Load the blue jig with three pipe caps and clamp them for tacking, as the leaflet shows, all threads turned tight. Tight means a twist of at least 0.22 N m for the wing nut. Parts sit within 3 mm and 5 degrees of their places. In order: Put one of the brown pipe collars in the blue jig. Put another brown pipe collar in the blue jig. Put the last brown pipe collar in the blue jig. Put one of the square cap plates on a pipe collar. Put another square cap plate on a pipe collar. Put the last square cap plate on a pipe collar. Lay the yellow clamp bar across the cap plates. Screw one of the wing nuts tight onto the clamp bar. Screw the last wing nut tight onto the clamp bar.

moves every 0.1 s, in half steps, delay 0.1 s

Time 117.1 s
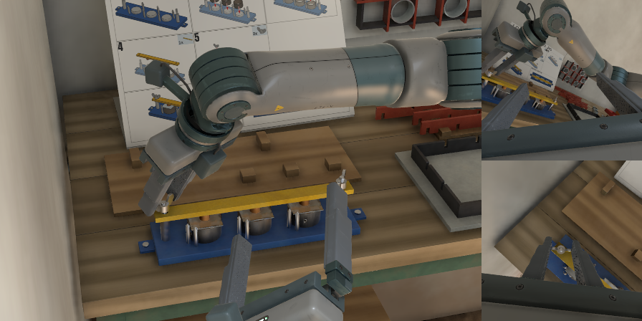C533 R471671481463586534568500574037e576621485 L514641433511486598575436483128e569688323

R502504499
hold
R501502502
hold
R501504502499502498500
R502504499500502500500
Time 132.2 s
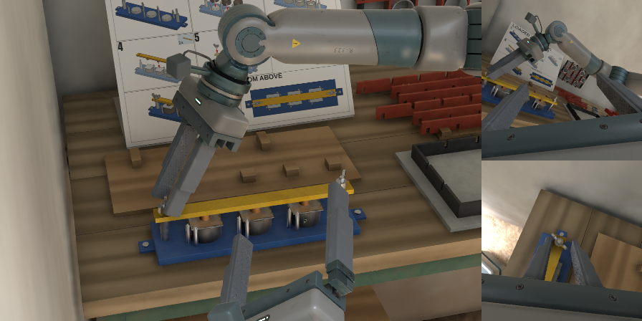C533 R472672480456587479456499590036e587617498 L514641433511486598575436483128e569688323

R496498488
hold
hold
hold
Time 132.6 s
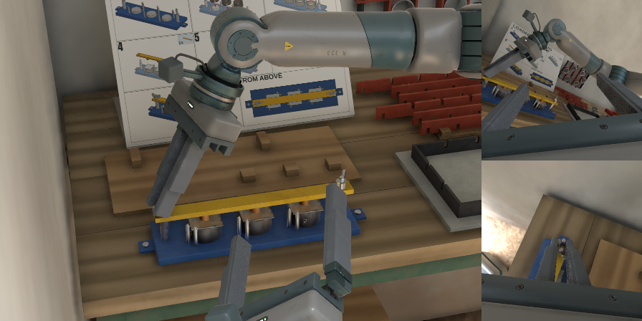C533 R470672478456587478455500589014e585617496 L513641433511486598575436483128e569688323

R503498500498514501500
R501498502498528501500
R501498502498540501500e510514503
R502498503500544500500
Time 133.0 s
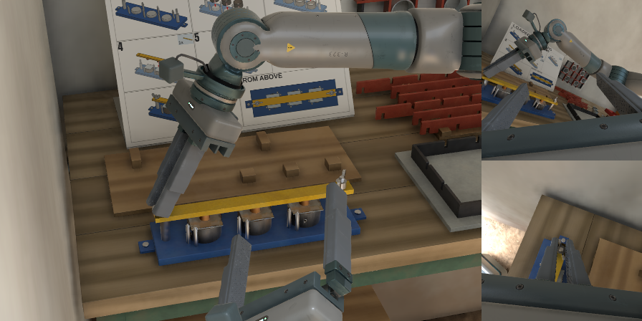C533 R470672478455587480459499591014e586617497 L514641433511486598575436483128e569688323

R502498503500546500500
R502498503498546501500
R502498503497546500500
R502498503497546500500
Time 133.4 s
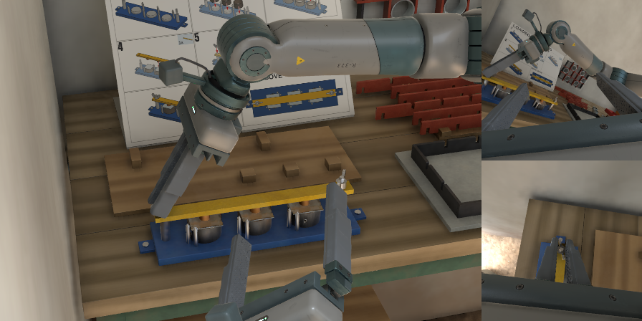C533 R470672478451587491480499598014e587619497 L514641433511486598575436483128e569688323

R502498503497548500500
R501498504500546500500
R502498503498536501500
hold
